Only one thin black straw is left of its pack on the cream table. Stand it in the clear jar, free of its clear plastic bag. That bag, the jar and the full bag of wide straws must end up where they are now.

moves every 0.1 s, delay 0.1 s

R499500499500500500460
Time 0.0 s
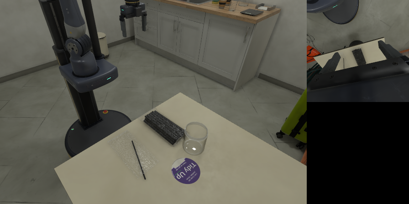C540 R476586481500600500574500567110e395516504

R500503492500500500460
R501508480500500500460
R503514468500501500460
R504518459499501499460
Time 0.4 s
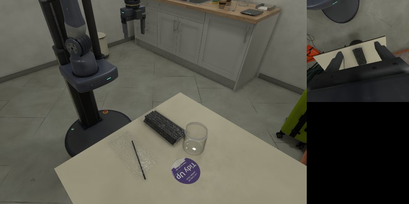C540 R477590471500600500575500566077e399517502

R504520454498502499460
R504521452497503499460
R504522451497503498465
R504522452496504498500
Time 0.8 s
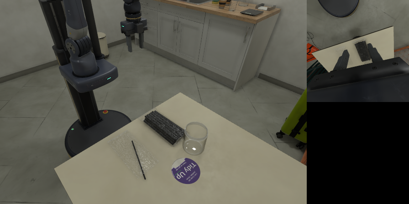C540 R479599452502600498577500564045e408518496

R504522452496504498500
R504523452496505497500
R505524452495505497500
R505523453495505497500
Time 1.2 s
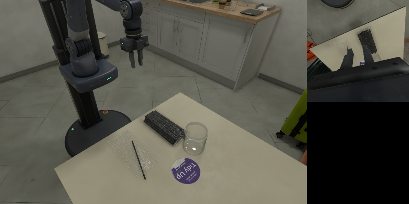C540 R482611429505599491582501557028e416521486

R505524452495506497500
R504524452494506497500
R504524453494506497500
R504524454495506497500
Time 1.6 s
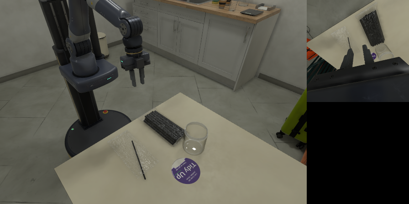C540 R483620411508598484586501550028e424527474

R505525454495505497500
R504526453495505497500
R504525455495505497500
R504526455495505497500
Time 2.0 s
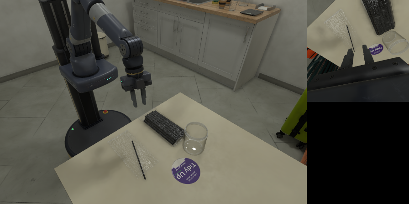C540 R486633388510597477590501543028e430537461

R504527456496505498500
R504528456496504498500
R504528457496504498500
R504529457497503498500
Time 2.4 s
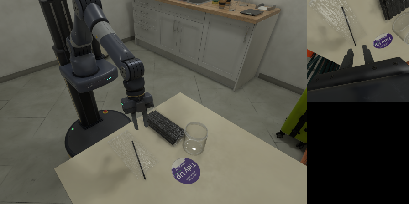C540 R488645371511595472593500537028e435550448

R504531459498502498500
R504533460498502499500
R504533464
R504535468
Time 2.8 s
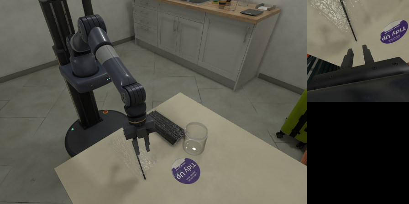C540 R489659353511595470594500535028e439570435

R502532476499500499500
R501527486
R501516494
R500506498
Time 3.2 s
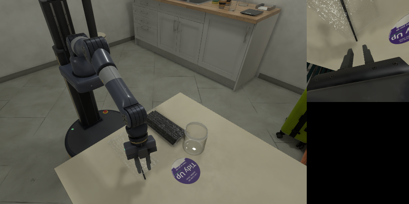C540 R490671346512594469594500535028e440584430

hold
hold
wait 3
R499498502
hold
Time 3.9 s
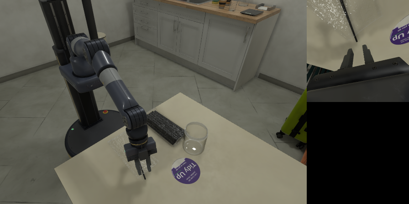C540 R490672346512594469594500535028e440584430

hold
R500501500500500500486
R500508500
R499516500
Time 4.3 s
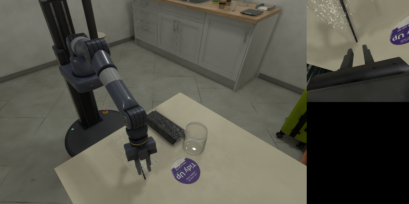C540 R490674346512594469594500535015e441585430

R499519500499500500500
R499518500
R500514501
R500509500
